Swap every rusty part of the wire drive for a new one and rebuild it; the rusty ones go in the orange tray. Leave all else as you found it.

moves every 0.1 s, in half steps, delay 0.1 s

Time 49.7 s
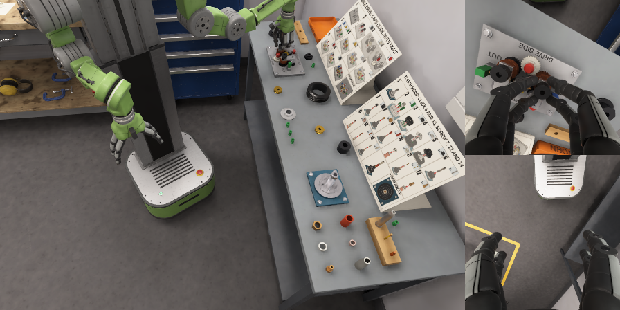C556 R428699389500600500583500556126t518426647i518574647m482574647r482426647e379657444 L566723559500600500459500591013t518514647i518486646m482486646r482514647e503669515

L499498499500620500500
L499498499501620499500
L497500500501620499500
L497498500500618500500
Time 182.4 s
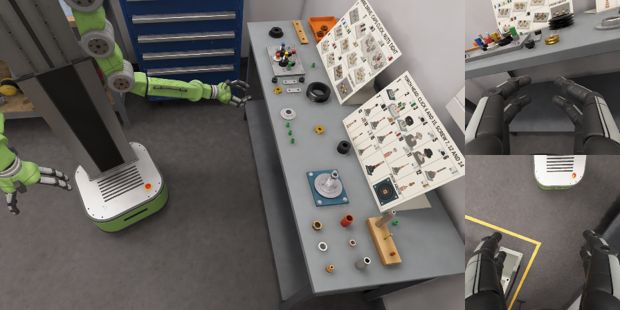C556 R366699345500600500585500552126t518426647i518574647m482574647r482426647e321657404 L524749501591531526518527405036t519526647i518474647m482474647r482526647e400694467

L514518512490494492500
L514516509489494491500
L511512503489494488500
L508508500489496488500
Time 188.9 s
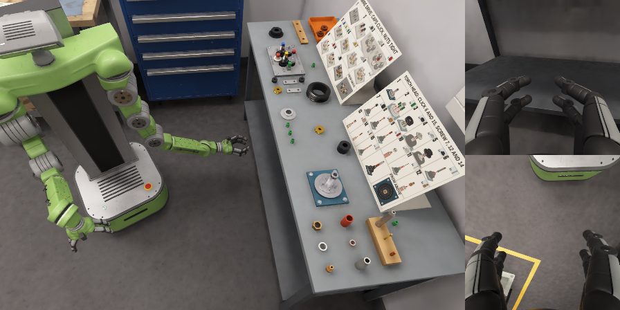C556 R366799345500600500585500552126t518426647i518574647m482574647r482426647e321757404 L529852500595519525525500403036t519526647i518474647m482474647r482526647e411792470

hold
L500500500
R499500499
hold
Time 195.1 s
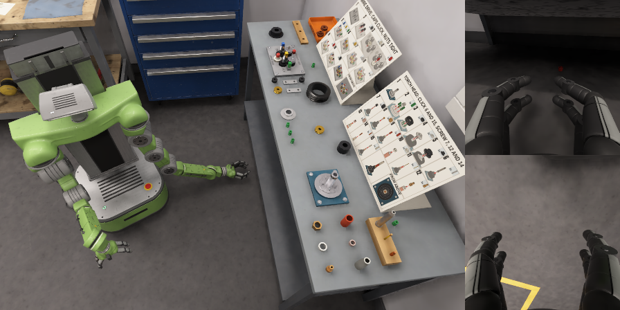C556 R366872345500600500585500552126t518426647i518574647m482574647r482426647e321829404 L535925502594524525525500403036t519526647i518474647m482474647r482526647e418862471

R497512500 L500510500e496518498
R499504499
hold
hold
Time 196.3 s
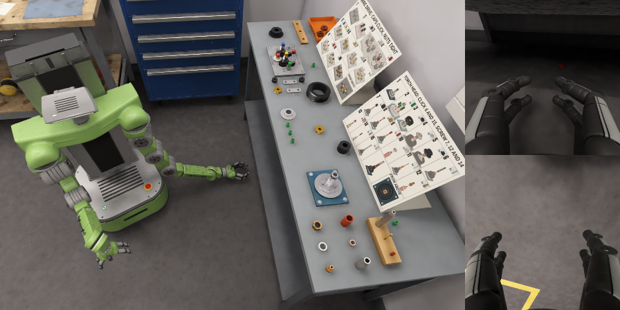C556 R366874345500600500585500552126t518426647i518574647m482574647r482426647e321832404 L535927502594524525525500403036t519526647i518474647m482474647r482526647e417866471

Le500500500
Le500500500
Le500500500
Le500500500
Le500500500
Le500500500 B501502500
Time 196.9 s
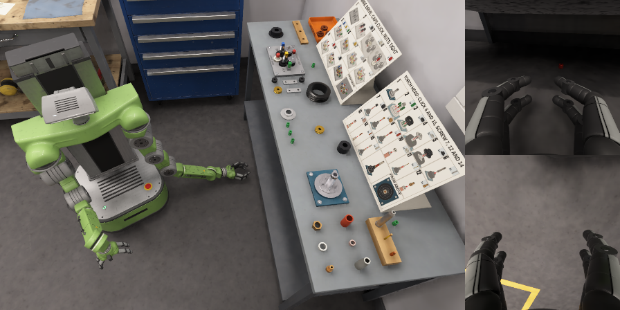C556 R366874345500600500585500552126t518426647i518574647m482574647r482426647e321833404 L535927502594524525525500403036t519526647i518474647m482474647r482526647e416866471

Le500500500 B507509500
Le500500500 B516520500
Le501498501 B525531500
Le501498501 B532540500
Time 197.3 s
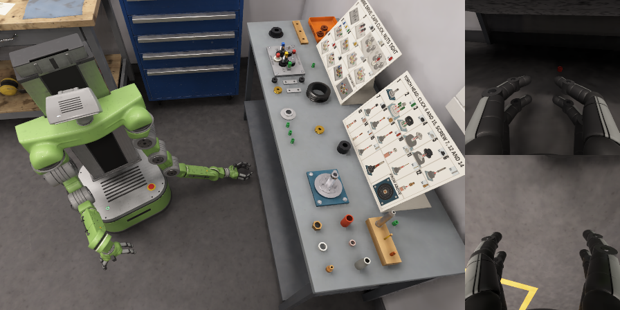C556 R372874344500600500585500552126t518426647i518574647m482574647r482426647e326833403 L542927501594524525525500403036t519526647i518474647m482474647r482526647e421866470

Le500500500 B536545500
Le500500500 B538547500
Le500500500 B537546500
Le500500500 B533541500
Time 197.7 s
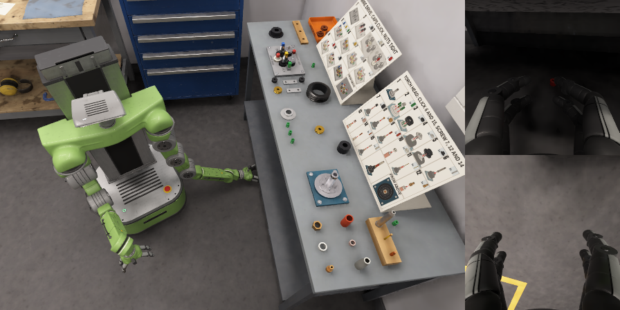C556 R397874341500600500585500552126t518426647i518574647m482574647r482426647e349833400 L566927498594524525525500403036t519526647i518474647m482474647r482526647e444866467

Le500500500 B526533500
Le500500500 B518522500
Le500500500 B508510500
Le501500501
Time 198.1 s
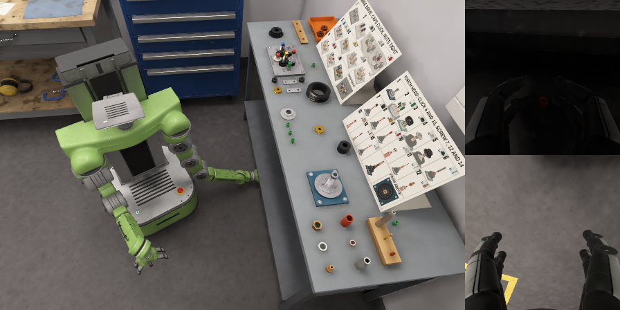C556 R413874339499600500585500552126t518426647i518574647m482574647r482426647e367832398 L582928496594524525525500403036t519526647i518474647m482474647r482526647e463866465

Le500500500
Le501500501
Le500500500
Le500500500
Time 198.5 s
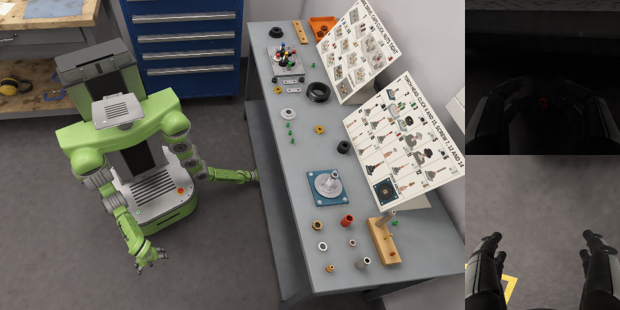C556 R412874339500600500585500552126t518426647i518574647m482574647r482426647e368833398 L582927496594524525525500403036t519526647i518474647m482474647r482526647e463866465

Le500498500
Le500500500
Le500500500
Le500500500
Le500498500
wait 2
L500500500
L503502500
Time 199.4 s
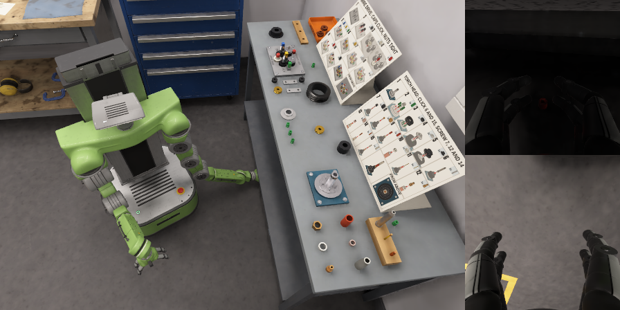C556 R412874339500600500585500552126t518426647i518574647m482574647r482426647e368833398 L582927496594524525525500403036t519526647i518474647m482474647r482526647e463866465

L506506500
L508506500
L508506500
L508508500
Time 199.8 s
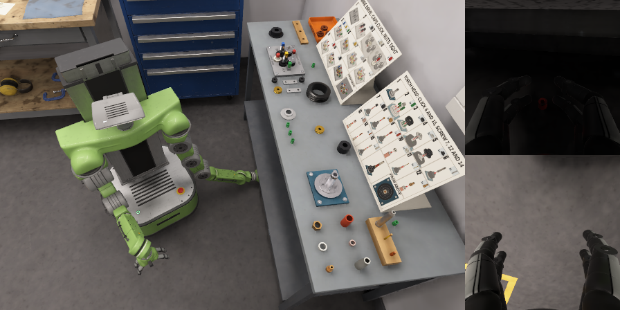C556 R412874339500600500585500552126t518426647i518574647m482574647r482426647e368833398 L583929496594524525525500403036t519526647i518474647m482474647r482526647e466865466

L507508502
L504508502
L503508500
L501508499
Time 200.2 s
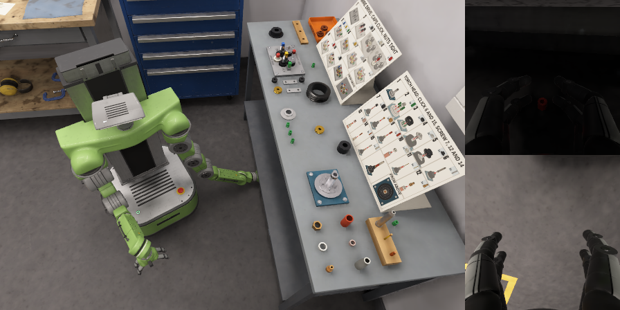C556 R412874339500600500585500552126t518426647i518574647m482574647r482426647e368833398 L585931496594524525525500403036t519526647i518474647m482474647r482526647e470864467

L500508500
L499508501
L500504500
hold
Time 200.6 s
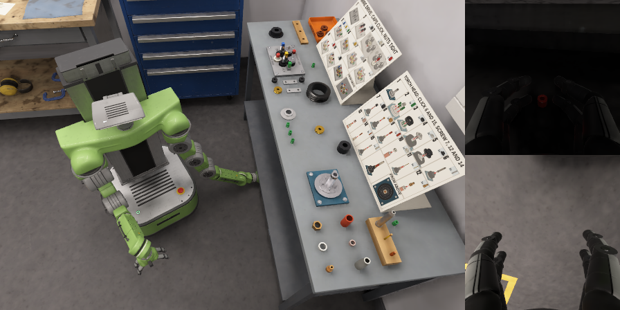C556 R412874339500600500585500552126t518426647i518574647m482574647r482426647e368833398 L585933496594524525525500403036t519526647i518474647m482474647r482526647e473863467

hold
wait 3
L501496499
hold
hold
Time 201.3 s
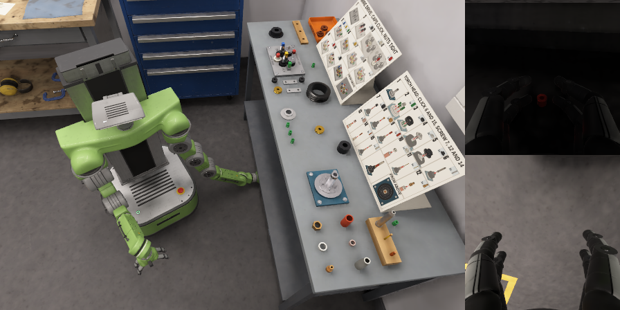C556 R412874339500600500585500552126t518426647i518574647m482574647r482426647e368833398 L585933496594524525525500403036t519526647i518474647m482474647r482526647e474863467

hold
Lt500494500i500505500m500505500r500495500
hold
Lt500494500i500505500m500505500r500495500
Lt500494500i500505500m500505500r500495500
Lt500494500i500505500m500505500r500495500
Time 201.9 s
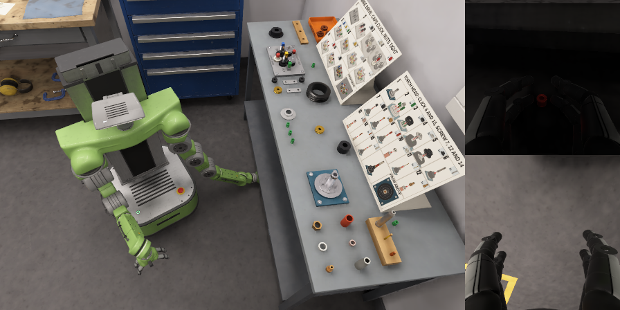C556 R412874339500600500585500552126t518426647i518574647m482574647r482426647e368833398 L585933496594524525525500403025t519520647i518479647m482479647r482521647e474863467

Lt500494500i500505500m500505500r500495500
Lt500494500i500506500m500505500r500495500
Lt500494500i500505500m500505500r500495500
Lt500494500i500506500m500505500r500495500
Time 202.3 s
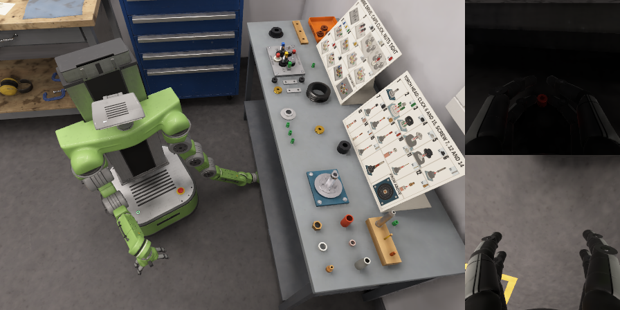C556 R412874339500600500585500552126t518426647i518574647m482574647r482426647e368833398 L585933496594524525525500403013t519513647i518484647m482484647r482516647e474863467

Lt500494500i500506500m500500499r500500499
Lt500495499i500506499m500500499r500500499
Li500506499
Li500505500
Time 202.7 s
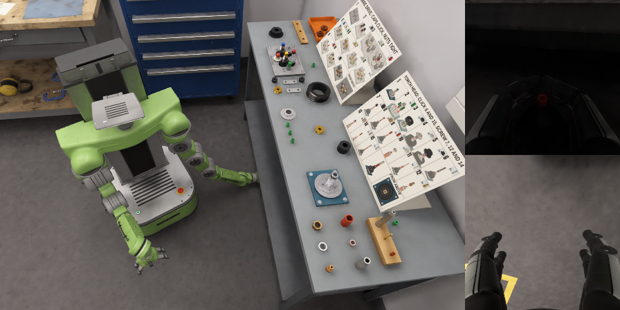C556 R412874339500600500585500552126t518426647i518574647m482574647r482426647e368833398 L585933496594524525525500403000t519506647i518490647m482484647r482516647e474863467

Lt500496498i500505498m500506498r500494498
hold
hold
L501490501
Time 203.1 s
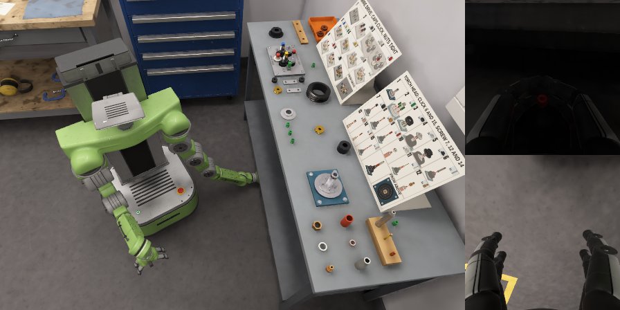C556 R412874339500600500585500552126t518426647i518574647m482574647r482426647e368833398 L585933496594524525525500403000t519505646i518492646m482485646r482515646e474863467

L501480501
L500474500
L499474499
L500482500
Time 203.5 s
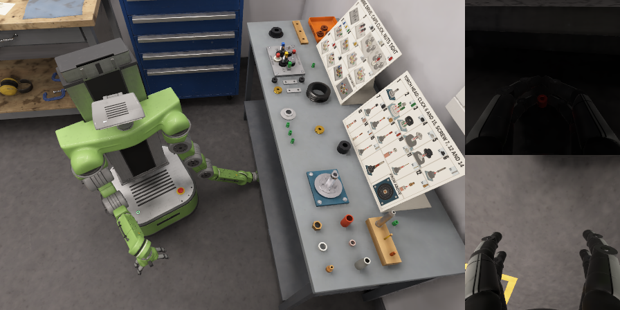C556 R412874339500600500585500552126t518426647i518574647m482574647r482426647e368833398 L585929496594524525525500403000t519505646i518492646m482485646r482515646e468865466

hold
hold
Lt500497499i500504498
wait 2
B498497500
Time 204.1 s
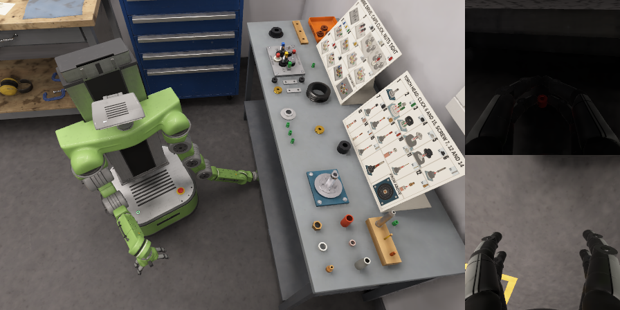C556 R412874339500600500585500552126t518426647i518574647m482574647r482426647e368833398 L585928496594524525525500403000t519505646i518492646m482485646r482515646e468865466

B494489500
B487476500
Lt500498499 B480464500
L499494499 B474455500
